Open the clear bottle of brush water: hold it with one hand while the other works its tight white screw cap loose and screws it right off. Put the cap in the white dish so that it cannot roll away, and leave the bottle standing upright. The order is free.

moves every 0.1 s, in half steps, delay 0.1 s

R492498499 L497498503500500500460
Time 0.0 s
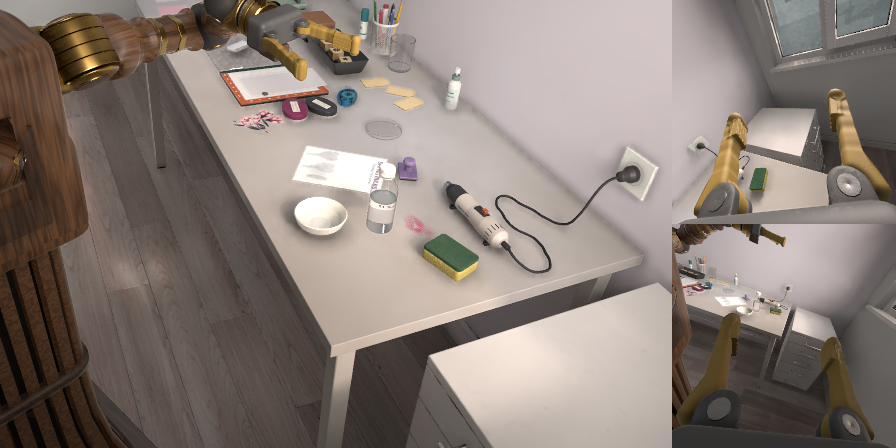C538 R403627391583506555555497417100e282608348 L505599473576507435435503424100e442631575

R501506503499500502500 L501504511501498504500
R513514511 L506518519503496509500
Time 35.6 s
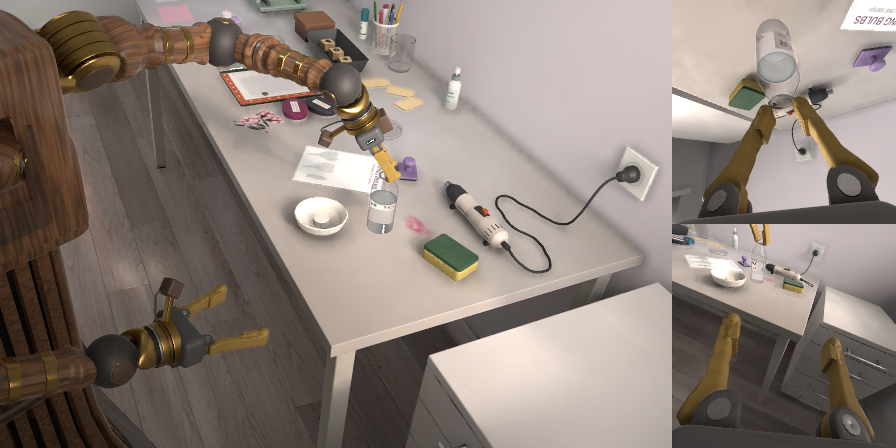C538 R478690435575518564565500424100e375650366 L540679524552585507486500599024e449637569

L494508500
L494512500
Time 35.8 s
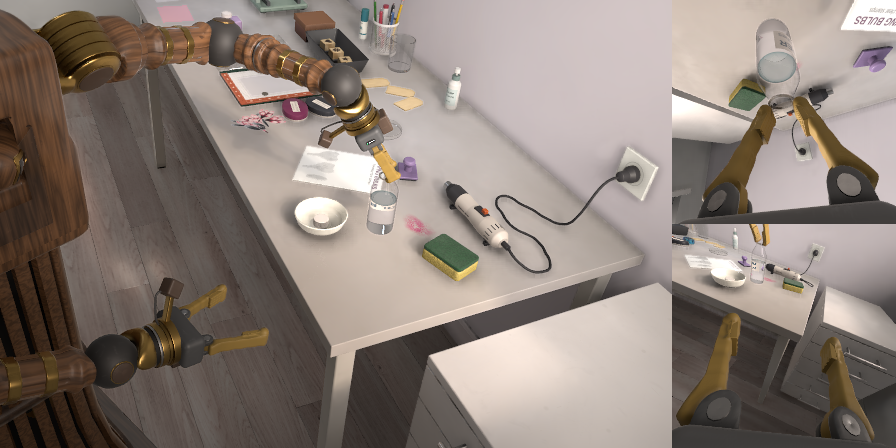C538 R478690435575517564565500424100e375650366 L540680524553585507486500599024e449637569

L494514498
L494498500
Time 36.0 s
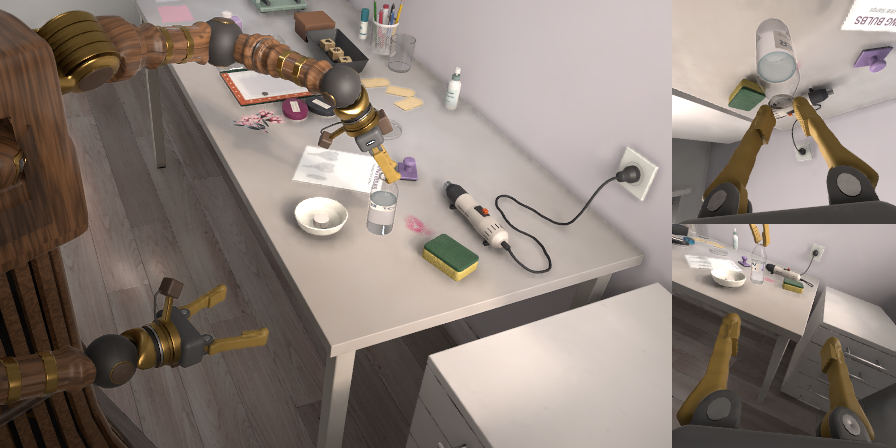C538 R478690435575517564565500424100e375650366 L540679524553585507486500599024e449636569

hold
hold
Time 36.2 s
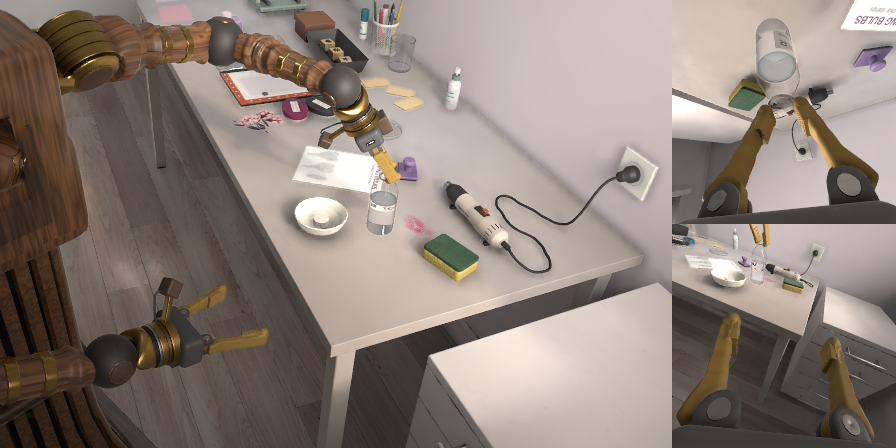C538 R478690435575517564565500424100e375650366 L540680524553585507486500599024e449636569

hold
hold
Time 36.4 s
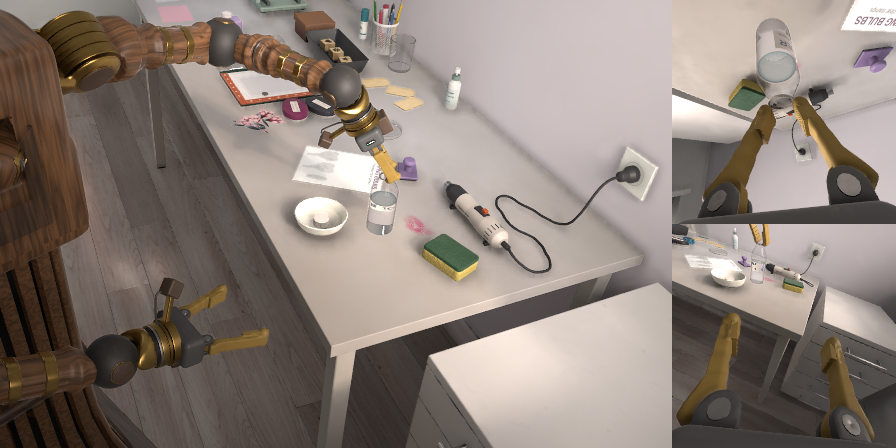C538 R478690435575517564565500424100e375650366 L540680524553585507486500599024e448637569

hold
L494498498500500500527
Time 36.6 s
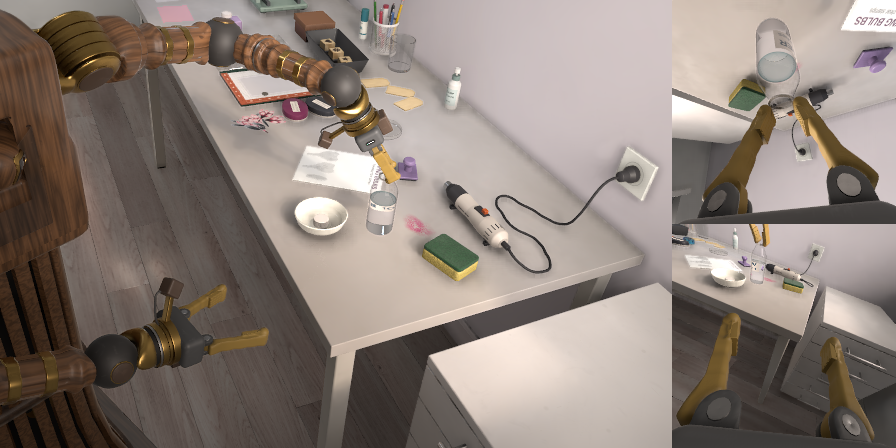C538 R478690435575517564565500424100e375650366 L540680524552585507486500599024e448637569

hold
hold
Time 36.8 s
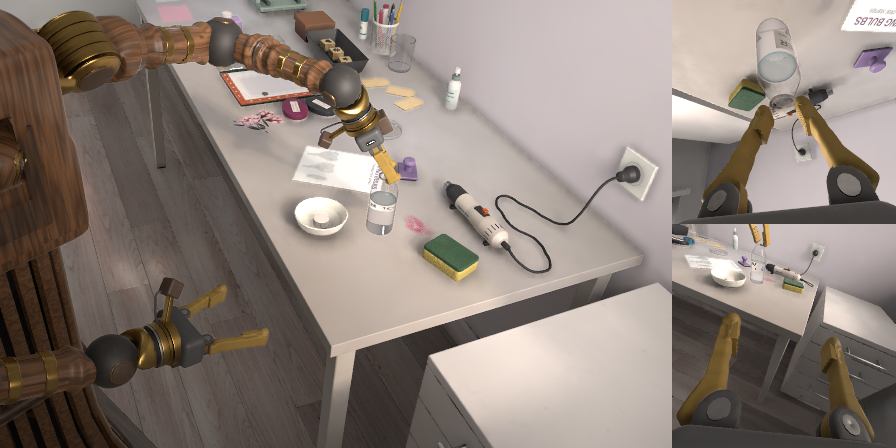C538 R478690435575517564565500424100e375650366 L540680524553585508485500599045e449636569

hold
L494496500500502500528
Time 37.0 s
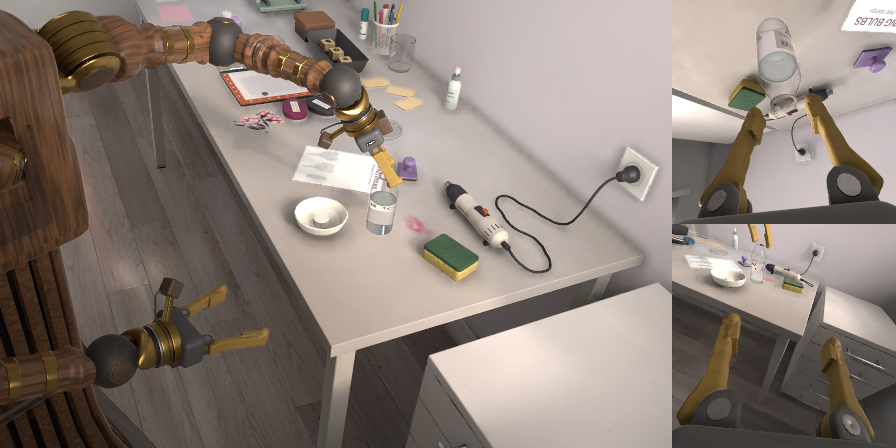C538 R478690435575517564565500424100e375650366 L540680524553585508485500599051e449636569

L480488497
L460476495
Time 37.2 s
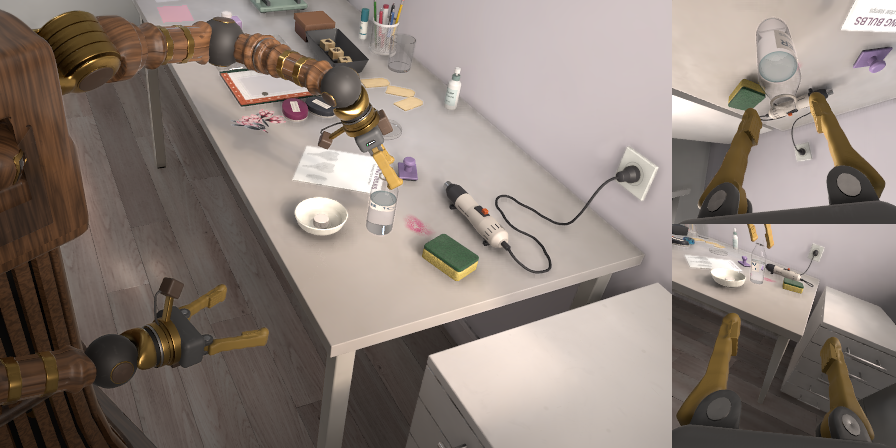C538 R478690435575517564565500424100e375650366 L540679524553585508485500599070e449636569

L431458492
L411444489
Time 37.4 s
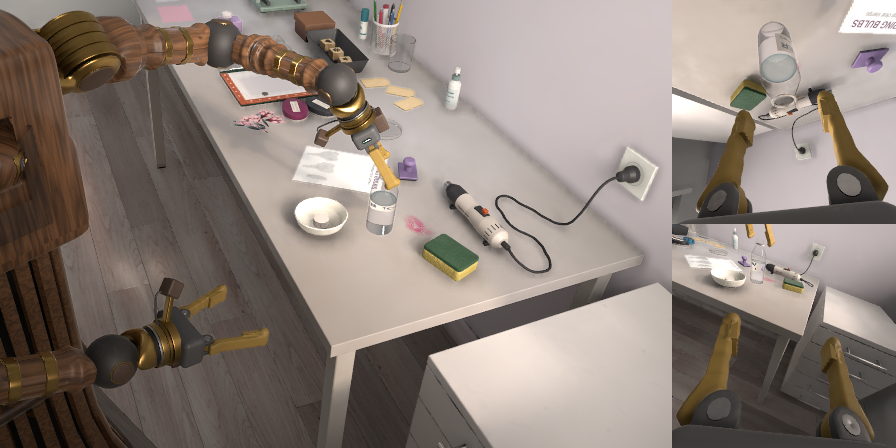C538 R478690435575517564565500424100e375650366 L535677523553585508486500599079e446639570

L409444489500500500500
L419450490
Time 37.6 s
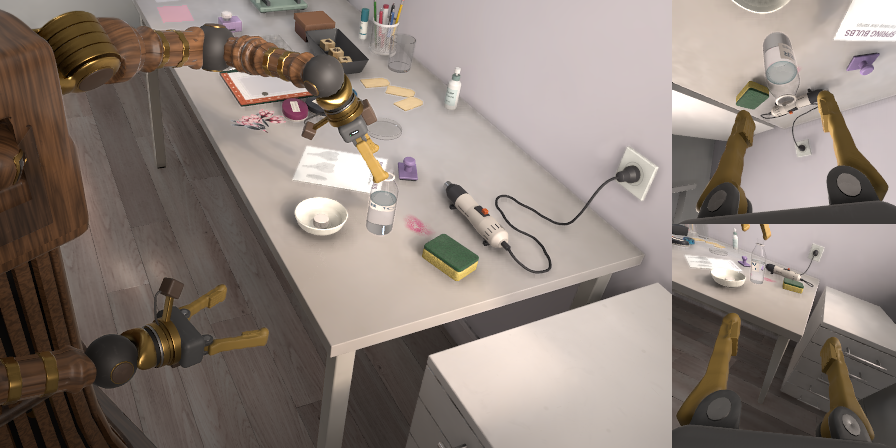C538 R478690435575517564565500424100e375650366 L528672522553584508486500599079e443642571

L445468494
L469482498
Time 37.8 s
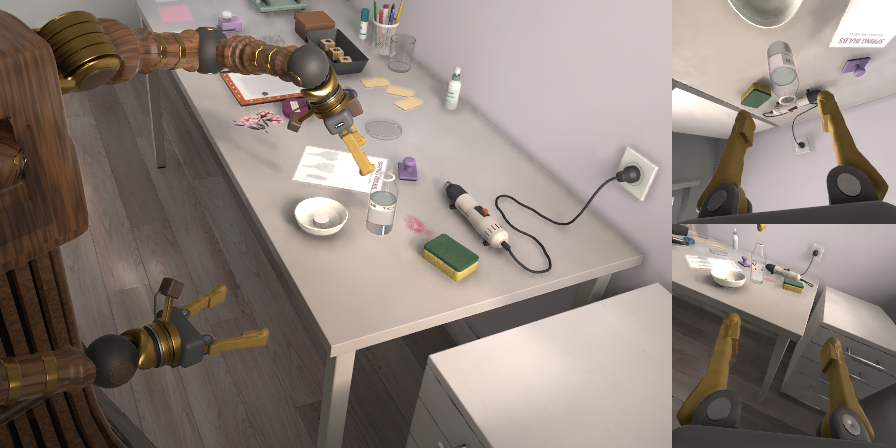C538 R478690435575517564565500424100e375650366 L523669522553584508486500599079e441644572

hold
hold
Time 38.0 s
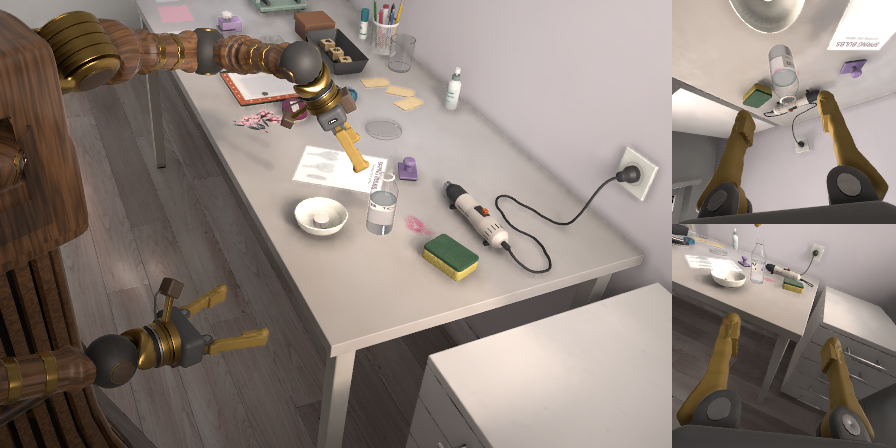C538 R478690435575517564565500424100e375650366 L522668522553584508485500599079e440644572

hold
hold
